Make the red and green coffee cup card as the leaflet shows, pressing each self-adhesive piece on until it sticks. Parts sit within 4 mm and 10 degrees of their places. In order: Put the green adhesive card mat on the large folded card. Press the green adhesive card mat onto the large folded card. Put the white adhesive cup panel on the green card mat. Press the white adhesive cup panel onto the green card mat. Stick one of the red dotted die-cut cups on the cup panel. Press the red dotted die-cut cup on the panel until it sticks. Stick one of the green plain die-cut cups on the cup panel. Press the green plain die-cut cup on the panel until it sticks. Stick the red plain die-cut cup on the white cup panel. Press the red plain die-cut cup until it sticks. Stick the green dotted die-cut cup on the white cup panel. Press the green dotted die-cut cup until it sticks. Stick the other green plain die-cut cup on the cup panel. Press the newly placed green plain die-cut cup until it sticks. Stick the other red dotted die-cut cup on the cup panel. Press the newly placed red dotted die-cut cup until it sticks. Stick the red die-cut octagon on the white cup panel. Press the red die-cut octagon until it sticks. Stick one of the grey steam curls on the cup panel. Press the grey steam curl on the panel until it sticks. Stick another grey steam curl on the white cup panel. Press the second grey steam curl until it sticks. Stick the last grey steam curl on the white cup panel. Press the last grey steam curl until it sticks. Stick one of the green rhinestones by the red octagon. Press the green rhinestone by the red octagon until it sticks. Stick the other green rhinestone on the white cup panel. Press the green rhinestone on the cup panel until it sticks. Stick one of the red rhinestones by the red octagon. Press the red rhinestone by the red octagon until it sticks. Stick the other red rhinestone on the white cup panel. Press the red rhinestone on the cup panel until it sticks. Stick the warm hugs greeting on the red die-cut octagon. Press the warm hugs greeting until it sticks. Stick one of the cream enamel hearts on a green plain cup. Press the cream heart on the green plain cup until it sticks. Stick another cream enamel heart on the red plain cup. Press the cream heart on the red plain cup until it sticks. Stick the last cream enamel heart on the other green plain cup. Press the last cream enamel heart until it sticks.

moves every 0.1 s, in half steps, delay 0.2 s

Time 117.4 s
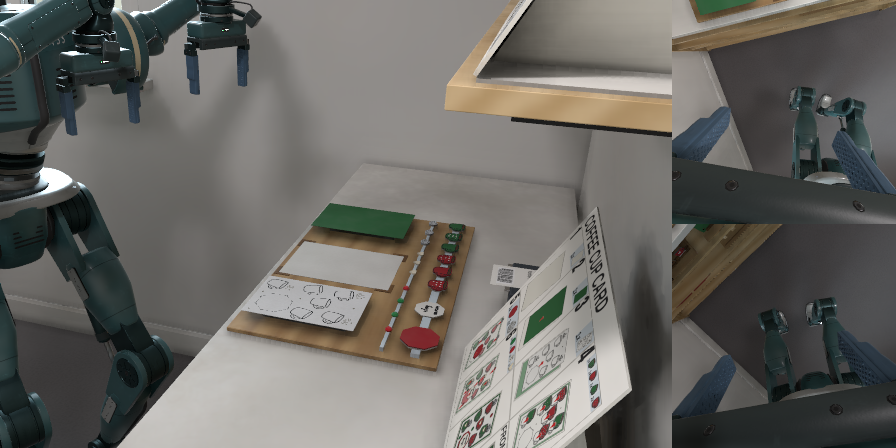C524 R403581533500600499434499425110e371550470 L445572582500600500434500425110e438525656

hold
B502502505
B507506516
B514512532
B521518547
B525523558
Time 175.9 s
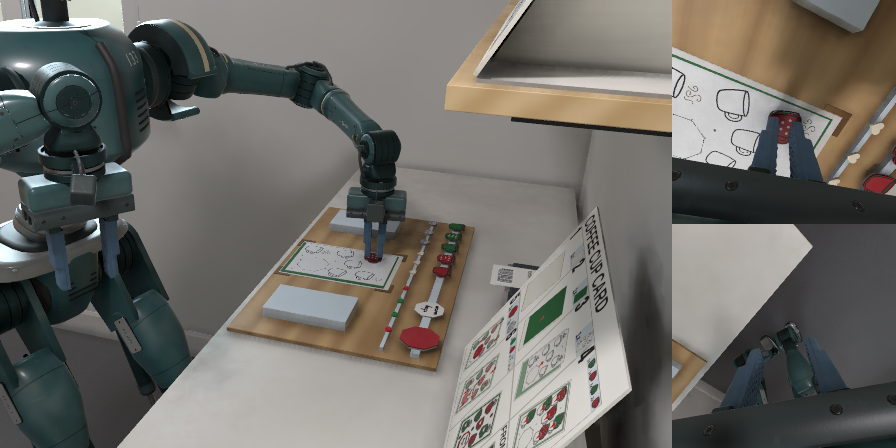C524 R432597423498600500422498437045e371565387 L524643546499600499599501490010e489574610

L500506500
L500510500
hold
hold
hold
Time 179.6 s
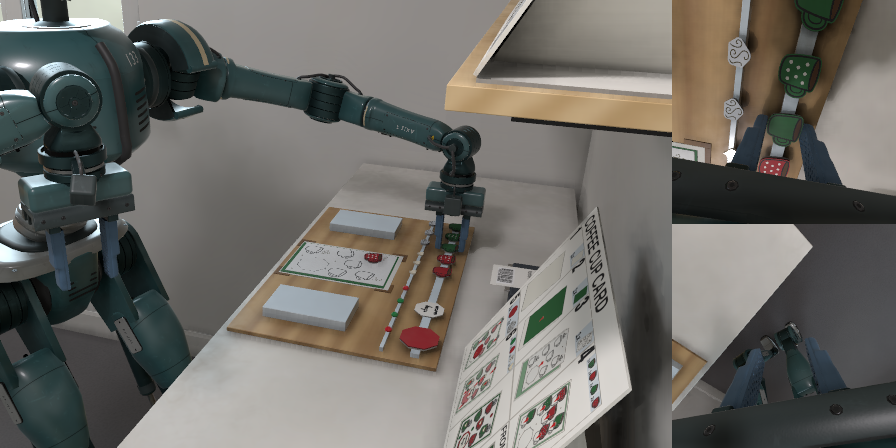C524 R432597423498600500422498437045e371565387 L564644556499600498596500472035e498578592

L500498500
L500492500
L498482499
L482478489500502500500
L461478476500506500500
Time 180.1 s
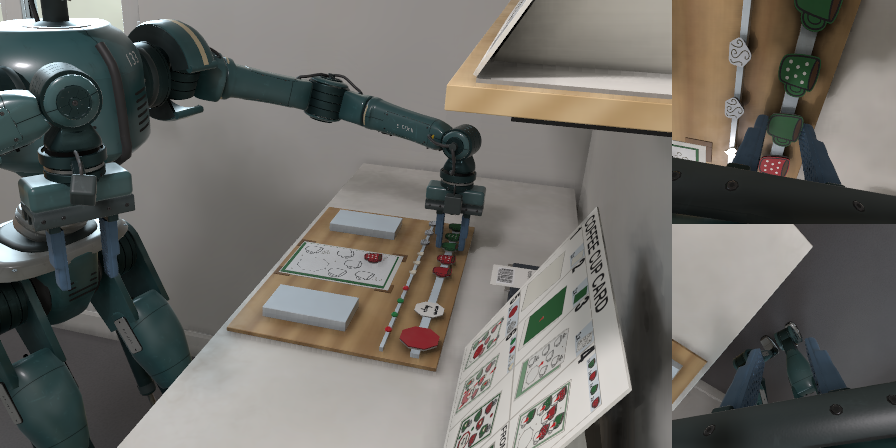C524 R432597423498600500422498437045e371565387 L564642556499600498596500472034e498577592

L440482462500510500500
L424488450501512502500
L417494446501512502500
L417498446500512500500e494494514
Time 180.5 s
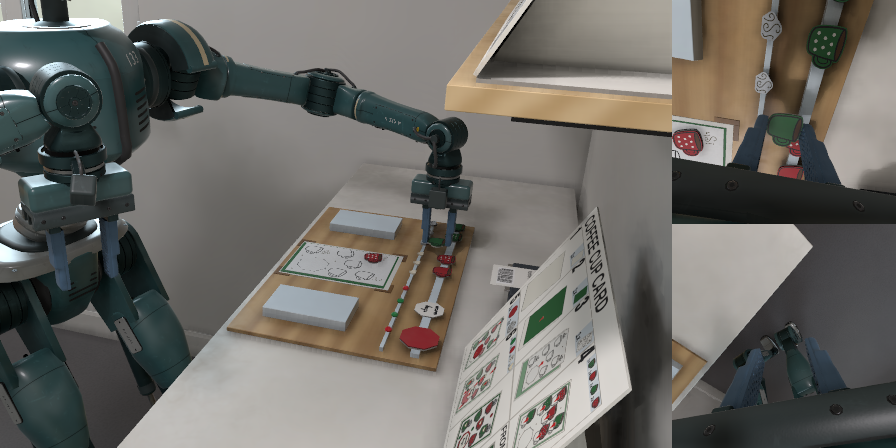C524 R432597423498600500422498437045e371565387 L554638549500600498594499467034e497576597

L417502446500512500500
L416506444501514502500
L417512446501514502500
L422516449500512500500
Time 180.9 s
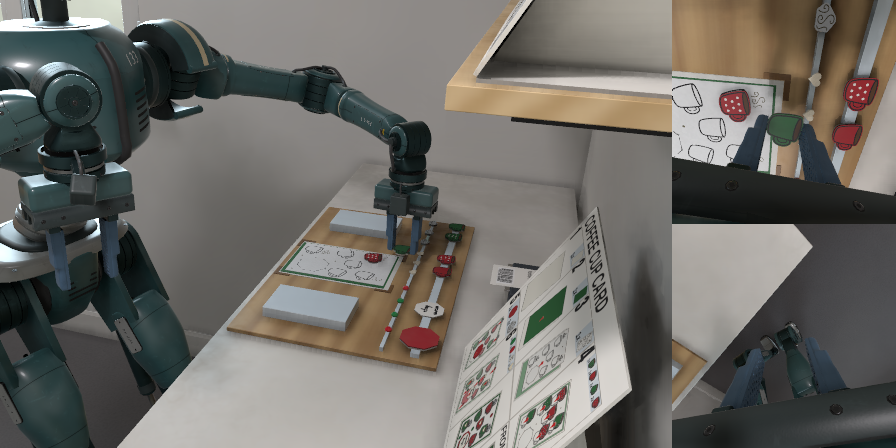C524 R432597423498600500422498437045e371565387 L535637537500600499591499458034e495575600

L442522461498510501500
L463524476499506502500
L482516489501504502500
L494506494
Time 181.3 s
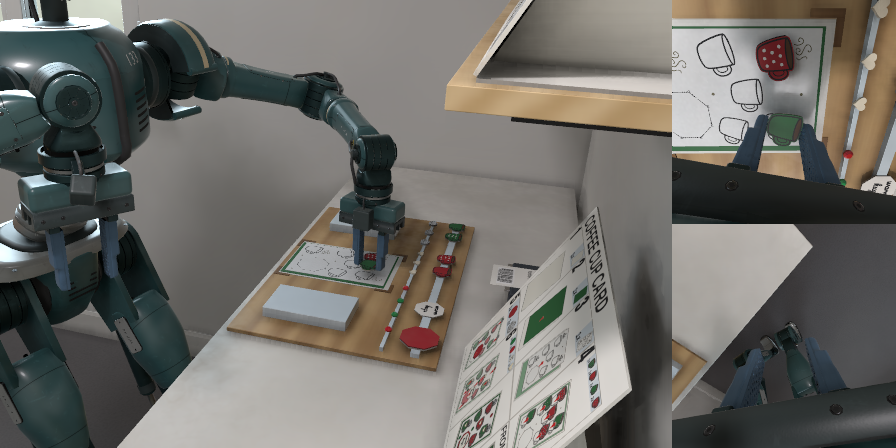C524 R432597423498600500422498437045e371565387 L521642528500600499587500451034e495578598

hold
hold
hold
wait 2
L501500502
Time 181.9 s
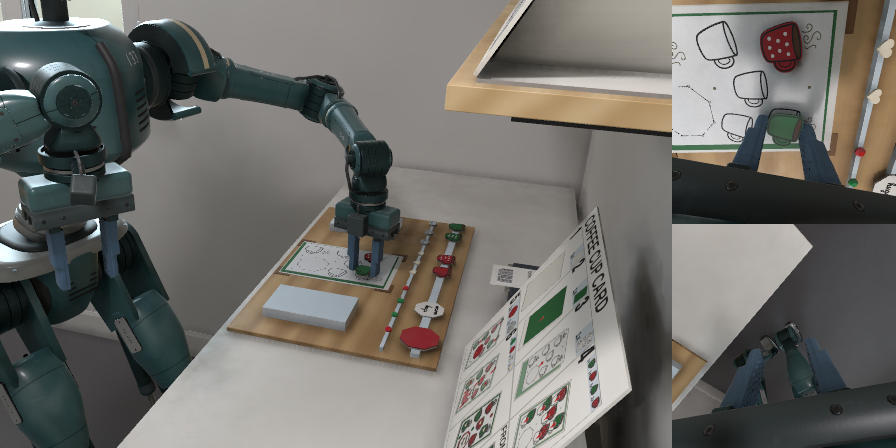C524 R432597423498600500422498437045e371565387 L519643527499600500586501450034e495579597

hold
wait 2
L498508501
L499516502
L501512502
